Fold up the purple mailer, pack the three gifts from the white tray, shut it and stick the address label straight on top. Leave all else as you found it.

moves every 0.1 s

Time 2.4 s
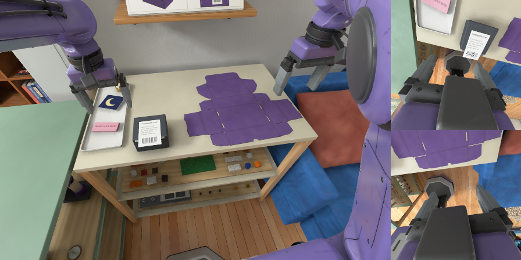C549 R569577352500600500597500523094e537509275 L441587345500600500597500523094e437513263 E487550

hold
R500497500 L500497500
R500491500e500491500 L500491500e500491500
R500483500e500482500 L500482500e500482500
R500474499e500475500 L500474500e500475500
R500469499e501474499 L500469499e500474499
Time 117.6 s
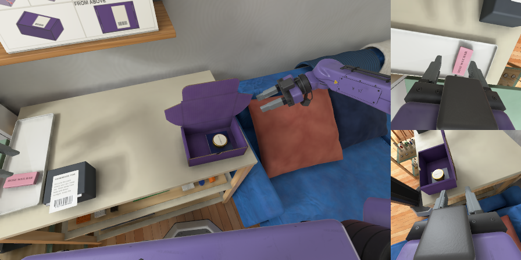C556 R561628364418557491490500599044e619565291 L348642307521598506525500403067e368571228 E494557

L483512494
L494505497500502501500
hold
hold
hold
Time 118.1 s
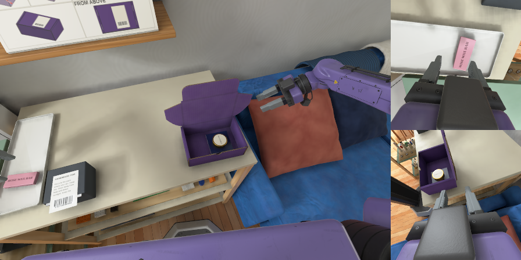C556 R561628364418557491490500599044e619565291 L344645306521598505521500402067e367572229 E494557

hold
L505507495500501500488
L510515489500502500500
L513522486500503500500
L512524486500503500500
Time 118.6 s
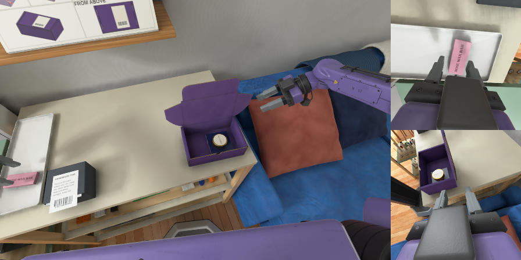C556 R561628364418557491490500599044e619565292 L347650302521598504518500402055e367571227 E494557

L508522491
L503519496
L500515499
L500512500
hold
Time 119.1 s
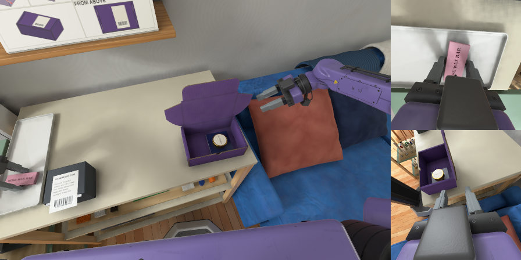C556 R561628364418557491490500599044e619565291 L348658300521598504517500401055e368572227 E494557

hold
L500501500
hold
hold
L500501500500500500496
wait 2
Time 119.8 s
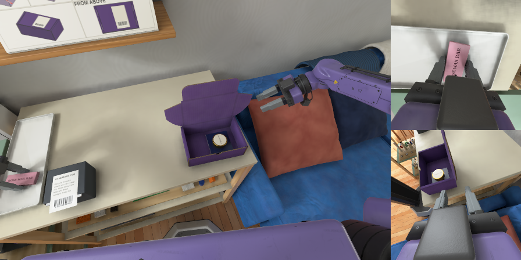C556 R561628364418557491490500599044e619565292 L348658300521598504517500401051e367572227 E494557

L500501500500500500496
hold
L500501500500500500496
hold
L500501500500500500496
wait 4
L500494501
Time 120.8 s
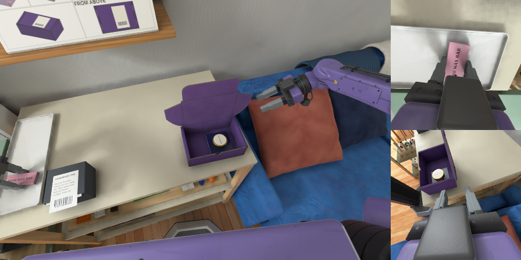C556 R561628364418557491490500599044e619565292 L348658300520598504517500401044e367572227 E494557

L500487501
L500477500
L501471500
L506463501500497500500
L513459504500493500500e502488490
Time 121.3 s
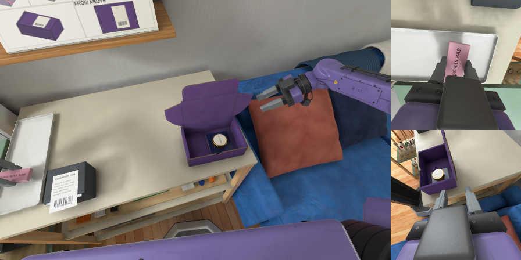C556 R561628364418557491490500599044e619565292 L349648301520598504518500402044e368570224 E494557

L525458507500487500500e503485487
L537462509500484499500
L549474510499482499500
L557486511500482499500
L561496511500482500500
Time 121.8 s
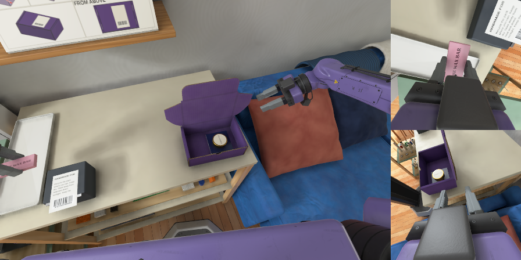C556 R561627364418557491490500599044e619565291 L363633304519598508539500408044e369564218 E494557

L563500511500483500500
L563501511500483499500
L563501511500483499500
L563501510500483499500
L563501510500483499500
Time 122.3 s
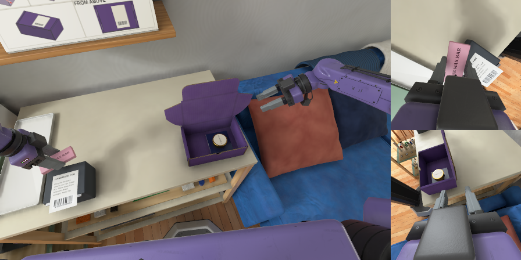C556 R561627364418557491490500599044e619565291 L395633310515598513564500424044e368566222 E494557

L562501510500483500500
L562501510500483500500
L562501511500482500500
L562501510500482499500e504532545
L562501510501482499500e509535550
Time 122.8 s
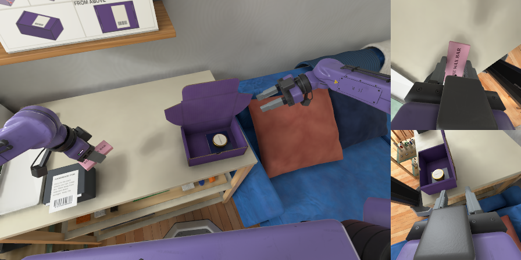C556 R561627364418557491490500599044e619565291 L424634315511598517583500444045e368577238 E494557

L562501510501483499500
L563501511501483500500
L563501510500483500500
L562501511500482500500e535522562
L562500511500482500500e540517560
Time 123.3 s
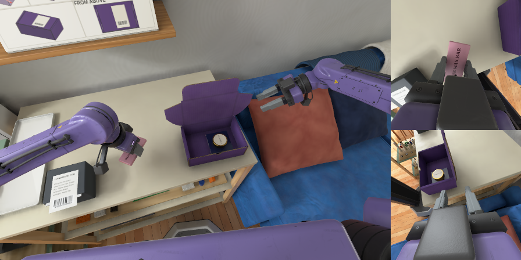C556 R561627364418557491490500599044e619565291 L453635320506598520595501468045e378590266 E494557

L562501513500482499500e546512557
L561501514501482499500e549505553
L561501516501482499500e554501549
L560502517501481500500e556497544
L560502518500481499500e559495538
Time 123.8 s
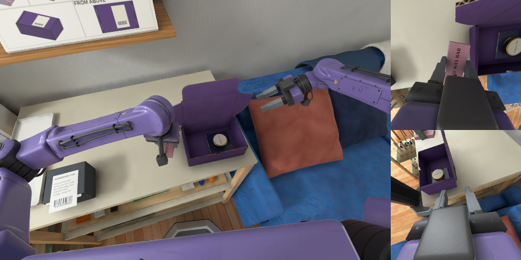C556 R561627364418557491490500599044e619565291 L478635326501598521600501494045e402593290 E494557

L559502518500482499500e560495531
L553503516500484499500e555496523
L544507513500486499500e546499515
L528519509501491499500e530507506
L515531506500495499500e516518498
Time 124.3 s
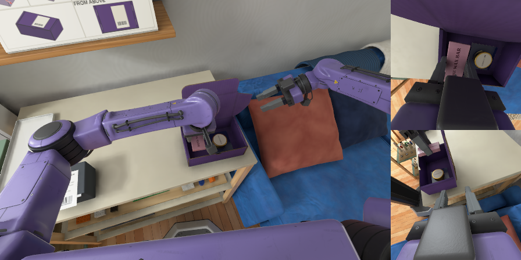C556 R561628364418557491490500599044e619565291 L503639333495598520598501521045e425592301 E494557

L504541504500498499500e506524493
L500543503e502523492
L498536502e500520492
L498526501
L499516501
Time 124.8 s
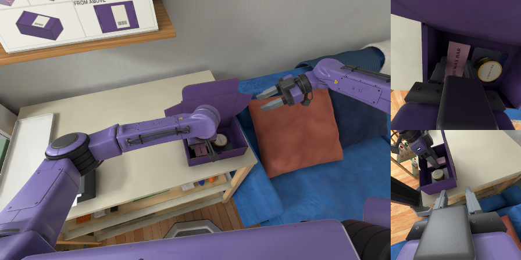C556 R561627363418557491490500599044e619565291 L505654335495598520597500522045e428601298 E494557

L499511500
L500507499
hold
hold
R496501508500500500460 L499500500500500500510
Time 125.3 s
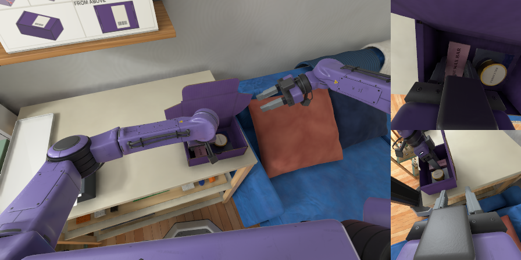C556 R561627364418557491490500599044e619565291 L505658335495598520597500522044e428602297 E494557

R492502516500501500460 L499498500
R486502519500501500473 L499487500
R482502514 L500472501e499488505
R478500505500501500500 L500457500e499480508
R477500497 L499450499e498475509
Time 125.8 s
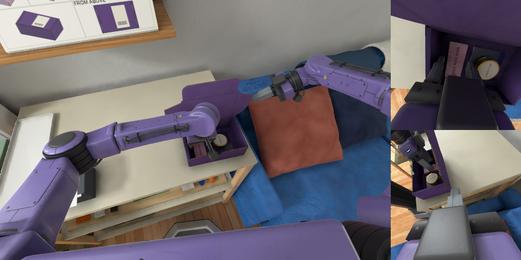C556 R555628369418557492490500600000e614565297 L505652335496598520597500522055e427598299 E494557

R479499494 L494456498501500500500e493476507
R483500494 L487469496e487482503
R490499497 L477484494502500501500e477490497
L469496492503499501500e470498492
L472510492503500501500e473505490
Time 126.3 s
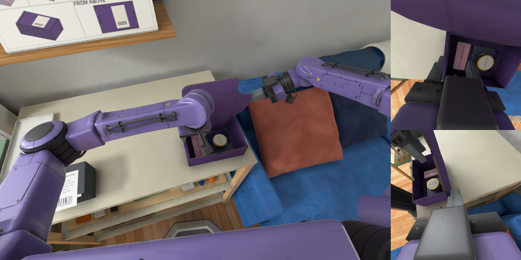C556 R548628368418557492491500600000e614564297 L497637333495597523597499523055e419591299 E494557

L480522494502500501500e481514489
R500500500 L490528497501500501500e491517491
L496528499e498516493
L499519500
hold
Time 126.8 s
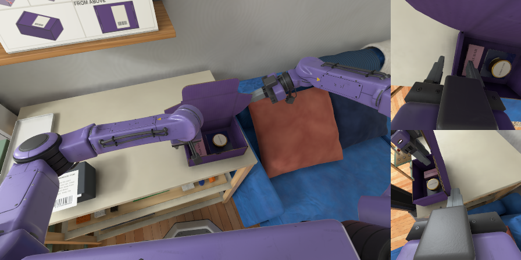C556 R548628367418557492491500600000e613564297 L492647331494597525597500523055e414597295 E494557

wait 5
L500499500
hold
hold
hold
L500500500500500500460
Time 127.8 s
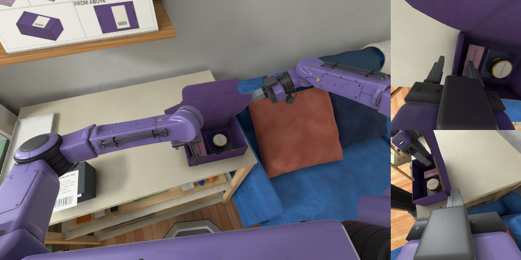C556 R548628368418557492491500600000e614564297 L492648332494597525597500523055e414597296 E494557

L500500500500500500460
L500500500500500500460
L500500500500500500478
hold
hold
R501500498500501499500
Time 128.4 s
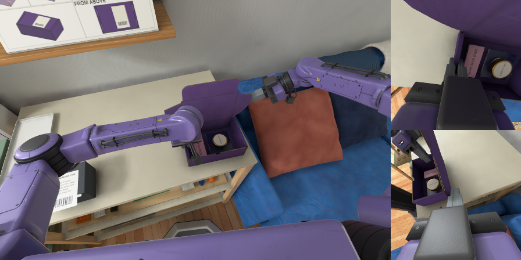C556 R548628368418557492491500600000e614564297 L492648332494597525597500523009e414597296 E494557

R503500485500508498500
R505500471500517497500
R501500463500524496500
R493499465499527496500
R483499470499527496500
